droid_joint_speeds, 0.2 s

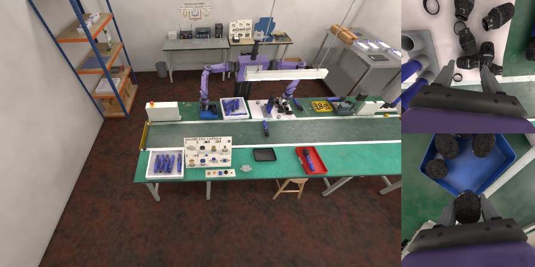R joints 127 79 40 76 -52 -94 61, 466 -595 137, 0 0 -100, 64 77 1, 52. L joints 111 66 59 109 -55 -96 52, 460 314 129, -7 2 -100, 30 96 0, 60. Torso joints 724. Base. Camera 1938 -713 1481, -63 3 -77, 7 100 -2

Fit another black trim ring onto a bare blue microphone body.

[-0.01, -0.01, 0.00, -0.02, 0.01, 0.01, -0.01, 0.55, 0.00, -0.01, -0.07, 0.62, 0.00, -0.08, 0.61, 0.36, -0.002, 0.000, 0.000, 0.00]
